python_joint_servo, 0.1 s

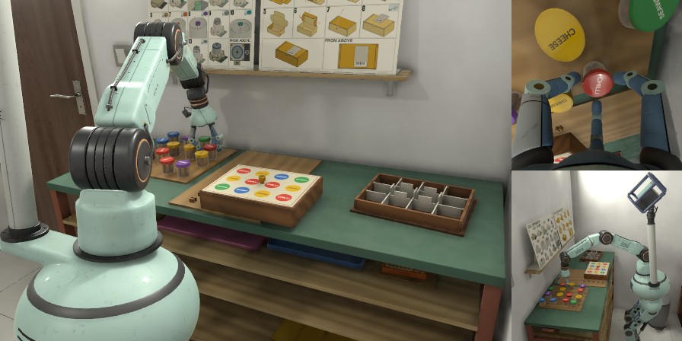R joints -22 50 61 -13 56 73, 622 219 55, 14 -9 -99, 70 -69 17, 55, tips 0 -36 147, 31 18 147, -31 18 146. Torso joints 280. Base. Camera -570 -589 535, 82 44 -37, 45 -89 -5
arm.servo_j([-0.384, 0.877, 1.073, -0.229, 0.979, 1.276])
arm.gripper.move(0.055)
arm.move_thumb(0.000, -0.036, 0.147)
arm.move_index(0.031, 0.018, 0.147)
arm.move_middle(-0.031, 0.018, 0.146)
torso.move(0.280)
base.move(0.000, 0.000, 0.000)

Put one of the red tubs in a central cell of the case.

arm.servo_j([-0.383, 0.885, 1.077, -0.230, 0.965, 1.275])
